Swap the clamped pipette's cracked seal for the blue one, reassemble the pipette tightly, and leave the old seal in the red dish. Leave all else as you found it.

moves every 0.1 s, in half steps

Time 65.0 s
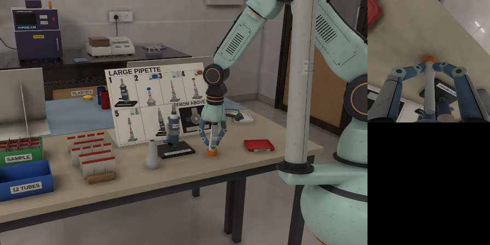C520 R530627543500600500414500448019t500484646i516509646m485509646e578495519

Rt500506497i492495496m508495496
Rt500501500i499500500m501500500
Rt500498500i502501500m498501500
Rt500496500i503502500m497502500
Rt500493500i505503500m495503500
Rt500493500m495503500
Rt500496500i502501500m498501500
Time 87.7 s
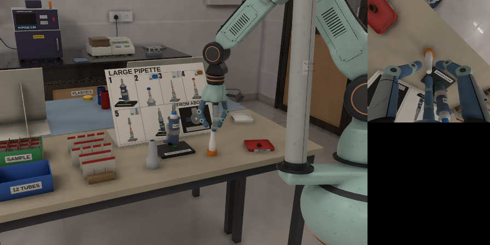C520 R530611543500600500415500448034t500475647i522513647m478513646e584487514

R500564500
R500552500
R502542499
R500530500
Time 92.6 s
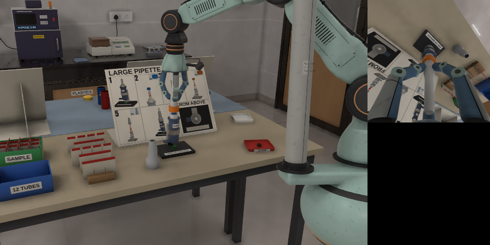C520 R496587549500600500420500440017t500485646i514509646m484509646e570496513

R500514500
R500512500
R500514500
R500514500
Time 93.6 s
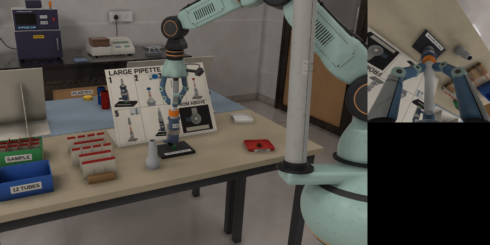C520 R496591549500600500420500440018t500485646i514509647m484509646e569497514

Rt500498500i502501500m498501500
Rt500496500i503502500m497502500
Rt500492499i505503499m495503499
Rm495503500
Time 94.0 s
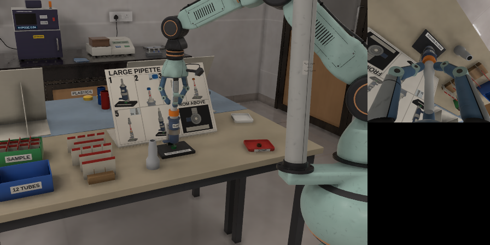C520 R496591549500600500420500440024t500481647i517510647m482511646e569497514

Rt500496500m498501500
hold
R501500502497490502500t500490500i509505500m492504500
R501500502493474504500t500490500
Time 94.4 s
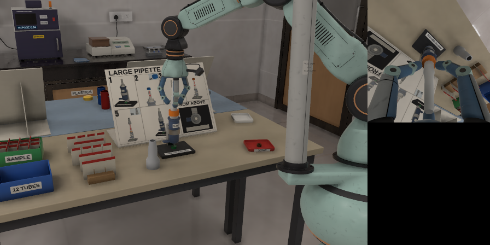C520 R496591549499600499422499437036t500474646i522513646m477513646e570497514

R501498504487460506500
R502498506482448509500
R500498507482440512500
R500498507482438512500
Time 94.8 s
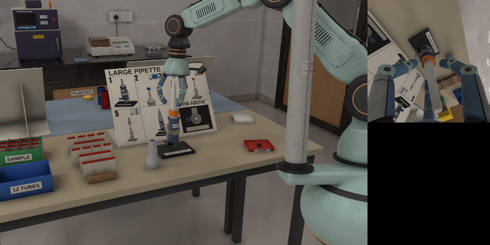C520 R496590550495599488446488417051t500466646i529517646m471517646e570499518

R499500506481438510500
R496506505478438507500
R494510506478440503500
R493516504478438500500
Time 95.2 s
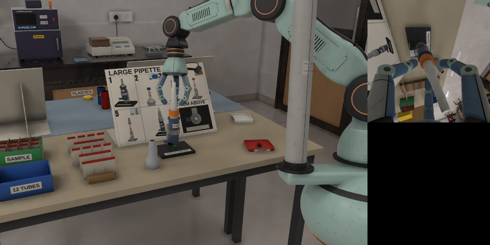C520 R495591551500595469496469405052t500466646i529517646m471517646e565509524

R494520502479438497500
R494520502478440495500
R496520501483450497500
R497522499491466497500
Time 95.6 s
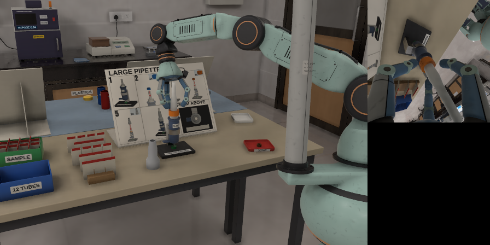C520 R494595551518589459534455418052t500466646i529517646m471517646e555531527

R499520496496476498500
R498522494497482499500
R499516496500488500500
hold
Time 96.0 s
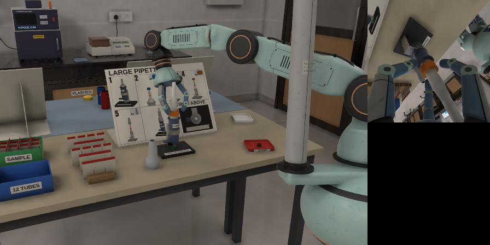C520 R494599550524588460546453425052t500466646i529517646m471517646e551539527

hold
Rt500505500i497498500m504498500
hold
Ri497498500
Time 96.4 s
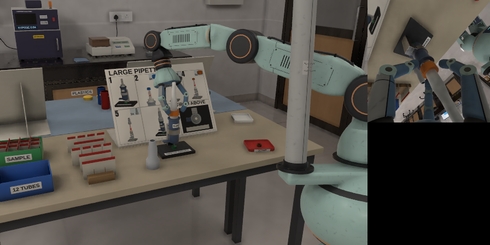C520 R495599550524588460546453425046t500470646i527516646m473515646e551539527

Rt500504500i497498500m504498500
Rt500504500i497498500
Rt500504500i497498500m504498500
Rt500504500i497498500m504498500
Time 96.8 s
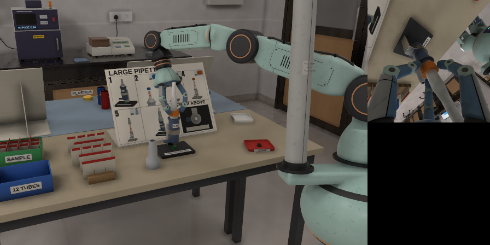C520 R495599550524588460546453424038t500474646i524514646m476514646e551539527

Rt500504500i497498500m499500500
Rt500499500i501500500m501500500
Rt500503499i496498499m505497498
Rt500506498i493496497m510495497
Rt500505498m508496497
R501500502500502500500t500505498i493496497m508496497
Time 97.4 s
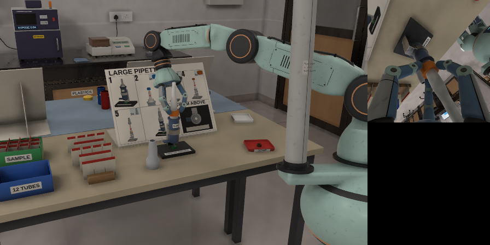C520 R494599550524588460546453424034t500477646i522513646m478513646e551539527

R504500502500518500500
R507500503500536500500
R508500504498556501500i492497497m508495497
R509500503498574501500t500506498m510495496
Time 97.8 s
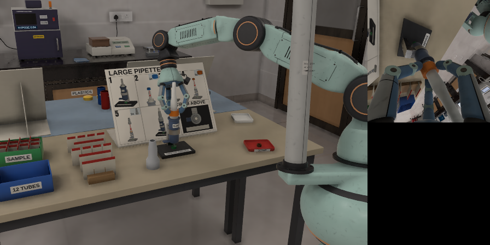C520 R495599551510588454519453414033t500477646i522513646m478513646e556530529

R511500502500582500500i491496497m511494496
R510498501500582500500t500506497i490495496m512494495
R509498499500584500500t500506498
R511498498500584500500
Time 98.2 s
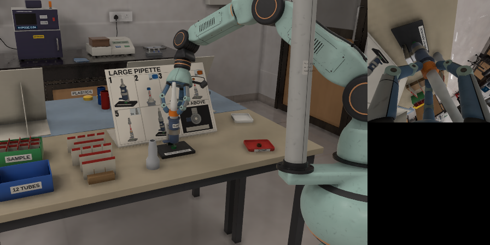C520 R496599551481588457465453419033t500478646i522513646m478513646e569511529

R509498496498582501500
R509498496498582501500
R508498494500584500500
R506498494500582500500
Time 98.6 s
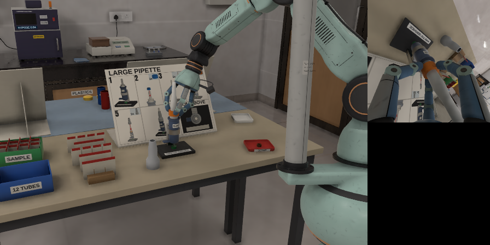C520 R497599550460588476424453455033t500478646i522513646m478513646e579497523

R504498492500584500500
R504498492500582500500
R503498493500572500500
R501498494500566500500
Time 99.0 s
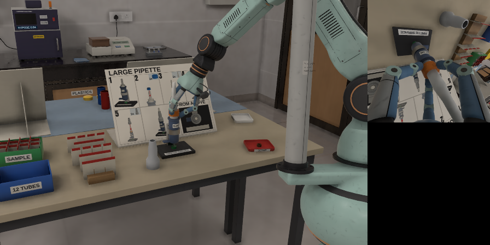C520 R497599549454589502411454503033t500479646i523513646m479513646e584488515

R501498494501560502500i488495495
R498498494499552503500
R498498494498544501500t500504498i487495495
R498498494500542500500t500503498i489496496m509496496
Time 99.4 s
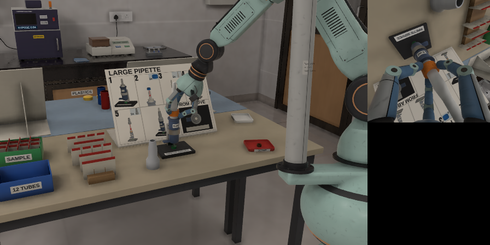C520 R497599549457589519419453536033t500478646i523513646m479512646e584486511

R498500494500546500500t500504498i487496496m510496496
R497500495498550501500t500504499i489497496
R497498495498552501500i488496496m511496496
R495498496500560500500i488495495m512495495
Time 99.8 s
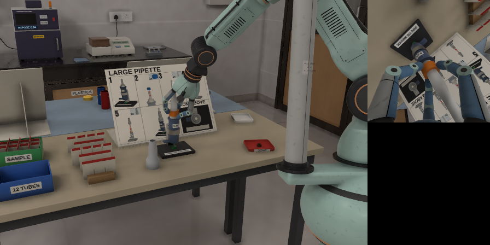C520 R497599548467589533438454563033t500478646i523513646m478513646e580486507

R492500496500572500500t500505498
R492500496501580502500i487496495
R492500498501582502500m511496496
R492500498500582500500
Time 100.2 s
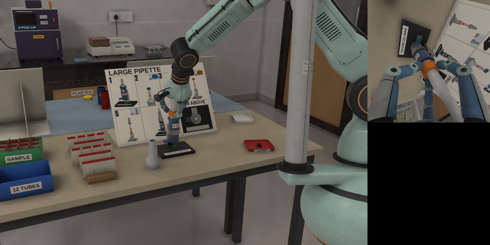C520 R496599548492588546485453587033t500478646i523513646m479512646e571491504

R491500501500582500500t500505498
R491500501500582500500
R492500503500584500500
R493500504500584500500
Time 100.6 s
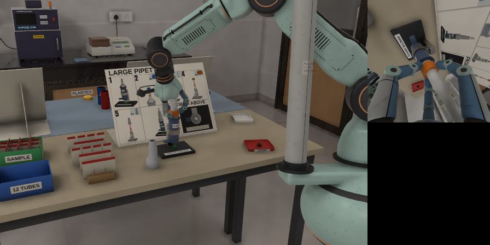C520 R495599548521588542538453580033t500478646i522513646m478512646e559502504

R493500504500584500500
R494502506500582500500
R496502508500582500500
R497500507500574500500
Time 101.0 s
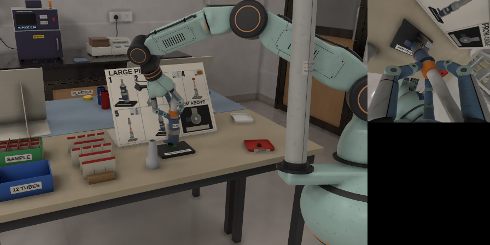C520 R494599548541588522577453543033t500478646i522513646m478512646e549518508

R500500507500558500500m512497495
R501500504500538500500t500503500i493498498m507498498
R502500503500518500500t500501500i499500500m501500500
Rt500498500i502501500m498501500
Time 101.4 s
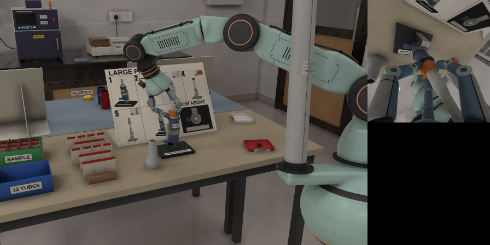C520 R494599549545588512585453523034t500476646i523512646m478512646e546527511

Rt500496500i503502500m497502500
Ri503503500m497503500
R500502500t500498500i502502500
Rt500499499m499501500
hold
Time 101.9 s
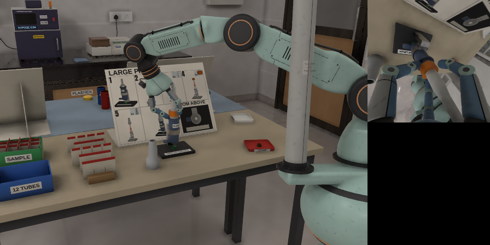C520 R494599549545588512585453523042t500473646i526515646m474515646e546527511

R499500498500488500500t500495500i502501500m497502500
R498502497500468500500t500495501i503502500
R500502493500442500500t500495501m497502500
R503500491500414500500
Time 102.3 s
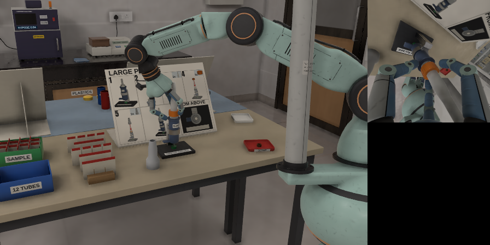C520 R494600549541588523577453543049t500468646i529516646m472516646e548521508

R508498490500396500500
R512498492500394500500
R513498494501390502500
R512498497501390502500
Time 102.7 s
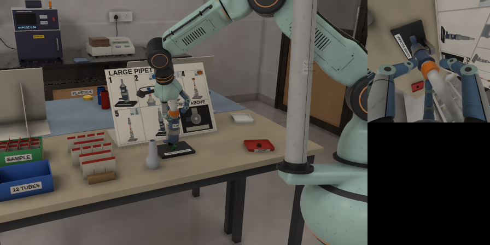C520 R495600548512588546522453585051t500466646i529517646m471517646e561500503

R512498497500390500500
R513500501500392500500
R512500504500402500500
R508500504500420500500
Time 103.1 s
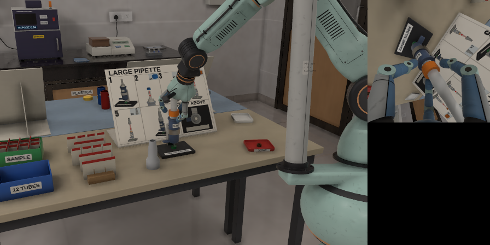C520 R497600548476588541454453575051t500466646i529517646m471517646e576488505

R505502504499434498500
R503502505499440498500
R504500507500448500500
R504500507500454500500
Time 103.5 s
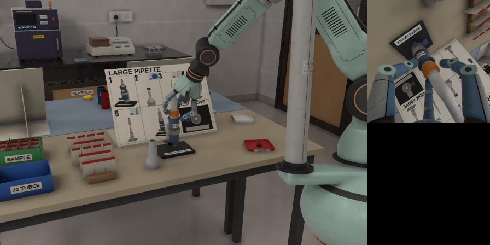C520 R497600548460588525425453547051t500466646i529517646m471517646e582486509

R502500506500456500500
R502500506500456500500
R502502506500456500500
R502502506500450500500
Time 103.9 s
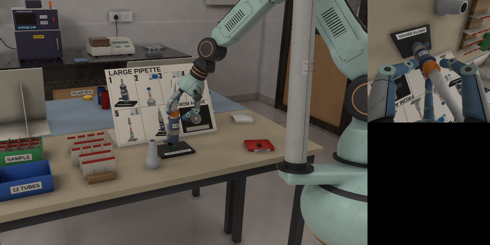C520 R498600549454588511414453520051t500466646i529517646m471517646e584487512

R499500506500438500500
R499498506500430500500
R498500508500422500500
R495500511500404500500
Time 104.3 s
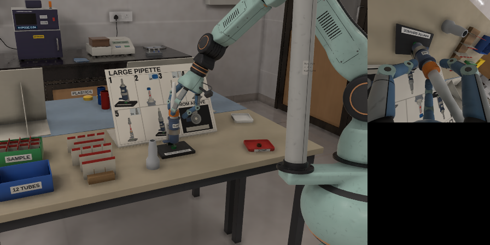C520 R497600550455588487415453475051t500466646i529517646m471517646e583491519

R492502510500392500500
R491502508502390499500
R490502507502392499500
R489502505500390500500
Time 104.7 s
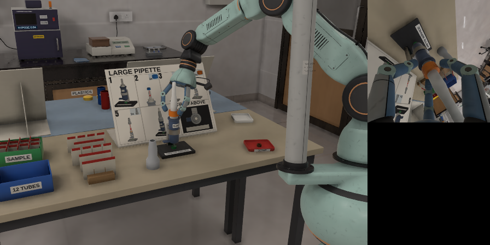C520 R496599551479588459460453421051t500466646i529517646m471517646e572507528

R489502502499390498500
R487502499501390497500
R489502495502404499500
R492502491500424500500
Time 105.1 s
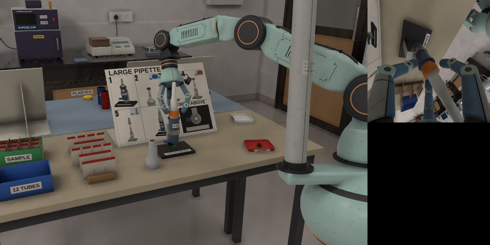C520 R495599551515588456529453417051t500466646i529517646m471517646e556531529

R497500492499454498500
R499500496501480497500
hold
R500502500500500500500
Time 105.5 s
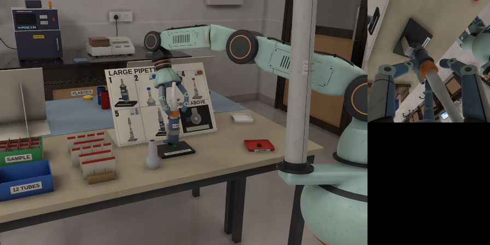C520 R495599550525588460546453425051t500466646i529517646m471517646e551539527

hold
R500500500t500505500i496498500m504498500
hold
Rt500505500i496498500m504498500
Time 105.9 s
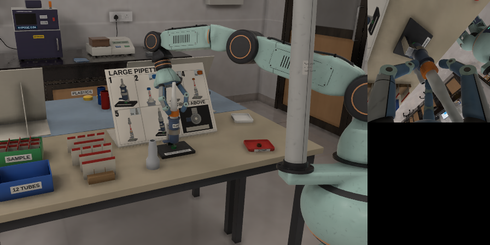C520 R495599550524588460546453425045t500470646i527516646m473516646e551539527

Rt500505500i496498500m504497500
Rt500505500i496498500m504497500
Rt500505500i496498500m504497500
Rt500505500i496498500m499500500
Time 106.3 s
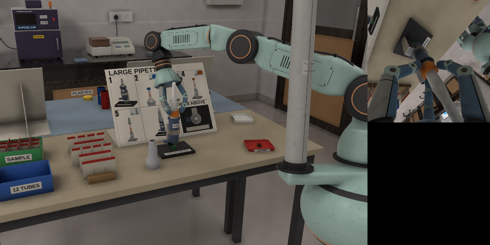C520 R495599551524588460546453425036t500475647i522513647m476514647e551539527

Rt500500499i499499500m499500500
Rt500504498i497498498m506497498
Rt500507497i492495496m510494496
hold
Ri493496498m508495497
R500500500500508500500
